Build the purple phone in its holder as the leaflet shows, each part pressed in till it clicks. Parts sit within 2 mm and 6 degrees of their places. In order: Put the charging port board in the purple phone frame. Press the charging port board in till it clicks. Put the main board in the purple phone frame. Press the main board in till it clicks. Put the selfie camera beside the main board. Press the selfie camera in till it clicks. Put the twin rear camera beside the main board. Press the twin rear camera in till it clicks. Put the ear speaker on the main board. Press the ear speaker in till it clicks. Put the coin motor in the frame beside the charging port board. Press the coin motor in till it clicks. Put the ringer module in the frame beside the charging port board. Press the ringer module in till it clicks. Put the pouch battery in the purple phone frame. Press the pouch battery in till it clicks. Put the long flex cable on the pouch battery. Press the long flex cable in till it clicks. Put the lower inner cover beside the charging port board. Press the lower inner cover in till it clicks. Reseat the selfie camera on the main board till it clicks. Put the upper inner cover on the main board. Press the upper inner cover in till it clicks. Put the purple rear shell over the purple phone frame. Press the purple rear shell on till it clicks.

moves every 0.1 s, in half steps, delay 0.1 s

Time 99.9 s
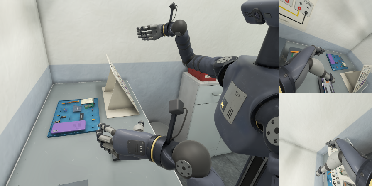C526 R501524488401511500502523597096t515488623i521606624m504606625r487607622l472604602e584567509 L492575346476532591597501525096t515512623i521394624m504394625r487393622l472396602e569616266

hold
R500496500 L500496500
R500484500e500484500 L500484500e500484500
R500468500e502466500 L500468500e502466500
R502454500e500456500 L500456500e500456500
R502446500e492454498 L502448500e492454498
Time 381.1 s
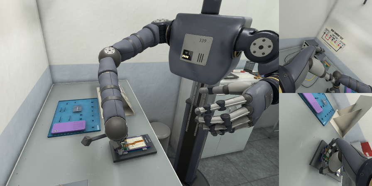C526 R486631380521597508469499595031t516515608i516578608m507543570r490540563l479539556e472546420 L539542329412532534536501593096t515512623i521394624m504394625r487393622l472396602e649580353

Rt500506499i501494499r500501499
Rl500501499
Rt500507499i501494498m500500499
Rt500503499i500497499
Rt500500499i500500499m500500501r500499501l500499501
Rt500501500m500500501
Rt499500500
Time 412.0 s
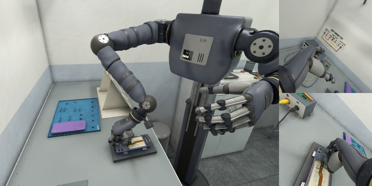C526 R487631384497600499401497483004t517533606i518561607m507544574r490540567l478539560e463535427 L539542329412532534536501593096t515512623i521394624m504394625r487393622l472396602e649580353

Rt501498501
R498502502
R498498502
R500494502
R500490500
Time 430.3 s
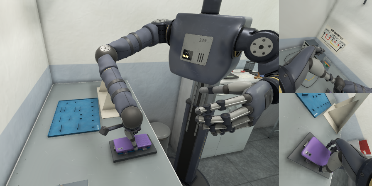C526 R500628388526597504470504595049t515502624i515588623m507545563r489542556l478542551e468546425 L539542329412532534536501593096t515512623i521394624m504394625r487393622l472396602e649580353

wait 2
Rt500509501i500491500
Rt500503500i500497500
Rt500499500i500501501
Rt500498500i500502503
Rt500497500i500503502
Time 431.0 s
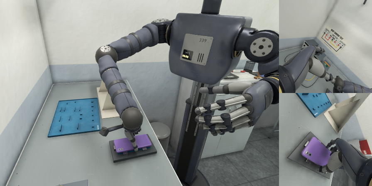C526 R500628388525597504470504595052t514501624i515590624m507545563r489542556l478542551e468546425 L539542329412532534536501593096t515512623i521394624m504394625r487393622l472396602e649580353

Rt500496500i500503501
Ri500505500m500499505r500500503l501498504
Rm500499506r500499504l500499503
Ri500503500m500500506r500498507l501498506
Rm500500506r500500504
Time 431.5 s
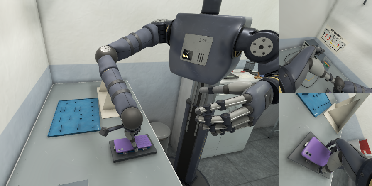C526 R500628388525597504470504595058t514497624i515596625m507544568r490541560l478540554e468546425 L539542329412532534536501593096t515512623i521394624m504394625r487393622l472396602e649580353

Rm500500505r500500504l500500503
R500498502m500499504l500500502
R500494502r500500502
R500488500r500500502
R500482500l501500501
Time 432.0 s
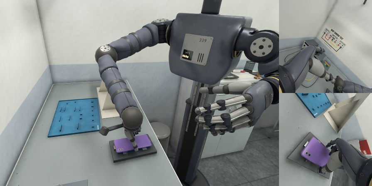C526 R500627388526597504470504595058t514497624i515596625m507543574r490541564l478540558e467545425 L539542329412532534536501593096t515512623i521394624m504394625r487393622l472396602e649580353

R500482500r500499501
R500486500m499500501l501500501
Rr500499501
R500498500
hold
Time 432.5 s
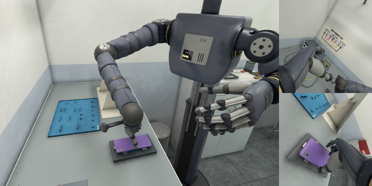C526 R500624388525597504470504595058t514497624i515596625m506543574r490540566l479539559e467544425 L539542329412532534536501593096t515512623i521394624m504394625r487393622l472396602e649580353

hold
R500502500500500502500t501507500i500491497
R500504500499500506500t501511494i500486489
R502506500499500508500t501513489i501486485
R504506500499500510500t501513484i501490486
R504508500497500514500t500506490i501497493
R502510500497500516500t500506492i500497497
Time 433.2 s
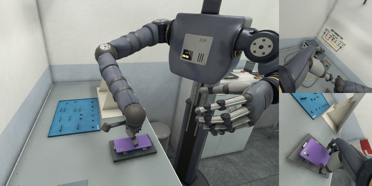C526 R500625388519598504470502595032t516513612i516578609m506543574r490540566l479539559e468544424 L539542329412532534536501593096t515512623i521394624m504394625r487393622l472396602e649580353

R502512500497500516500t499502499i500499500m500500499r500500499
R504512500497500516500t500502498i500499499m501500500r501500500
R504510500499498516500t500501499i500498499
R502508500499500512500t501504498i501496498m500500497r500500498l500500498
R502506500497500510500t500500499i500499500m500501500r499500500l500499500
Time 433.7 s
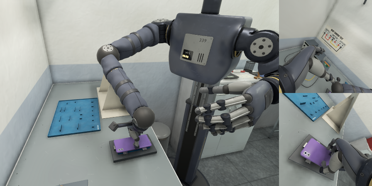C526 R500629388503600501469500595026t516518607i516575607m506543574r491540566l479539559e471545421 L539542329412532534536501593096t515512623i521394624m504394625r487393622l472396602e649580353

R500506502i500501501m500500501
R500506500500500504500m500500502r500500501l500500501
R500508500
R500510500i500501500
R500512500
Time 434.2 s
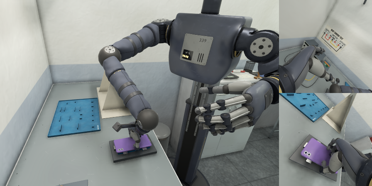C526 R500630388499600500469500595027t516517606i516576608m506543574r490540566l478539559e472545420 L539542329412532534536501593096t515512623i521394624m504394625r487393622l472396602e649580353

R500516500
R500520500
R500524502t501499500
R500526502
hold
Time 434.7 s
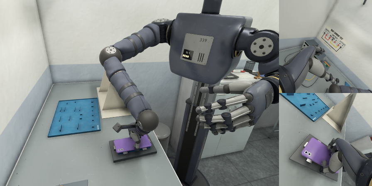C526 R501631388499600500469500595027t516518606i516577606m506543574r490540566l478539559e473546420 L539542330412532534536501593096t515512623i521394624m504394625r487393622l472396602e649580353

Rt501498501
Ri499499502
Ri499498503
R500520502t500492505i498504507
R500496502t500487511i499505511
R496466500498500502500t499485511i498507512
R482444498492500505500t498487508i499512510
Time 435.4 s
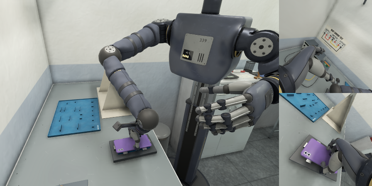C526 R500626387498600498469501595042t515506616i515583618m506543574r490540566l478539559e471544420 L538542329412532534536501593096t515512623i521394624m504394625r487393622l472396602e649580353

R464430501483500511500t499498501i500504502
R440436503470498520500t500504499i501500498
R419448503462496527500
R409456502459492529500t500504499i500499498
R409462502459490529500
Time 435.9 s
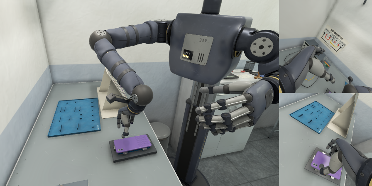C526 R482612387480594471464521591040t515508616i515584617m506543574r490540566l478539559e459528432 L539542329412532534536501593096t515512623i521394624m504394625r487393622l472396602e649580353

R426470502466492525500t500501499
R448478502476494518500e479472538
R472488500487496509500
R492496499496498504500
hold
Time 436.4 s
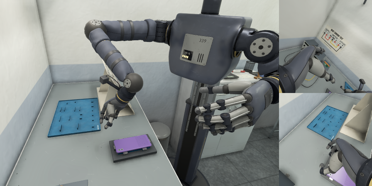C526 R469606386470582452455533583039t515510615i515584617m506543574r490540566l478539559e454522441 L539542329412532534536501593096t515512623i521394624m504394625r487393622l472396602e649580353

hold
hold
hold
hold
hold
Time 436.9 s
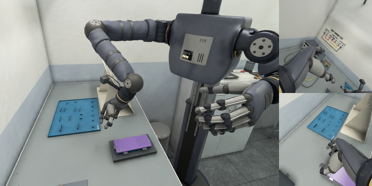C526 R469606386470582452455532583039t515510615i515584617m506543574r490540566l478539559e454523441 L539542329412532534536501593096t515512623i521394624m504394625r487393622l472396602e649580353

hold
hold
hold
hold
hold
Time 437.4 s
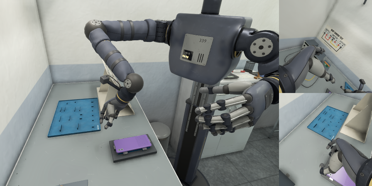C526 R469606386470582452455532583039t515510615i515584617m506543574r490540566l478539559e454523441 L539542329412532534536501593096t515512623i521394624m504394625r487393622l472396602e649580353

done
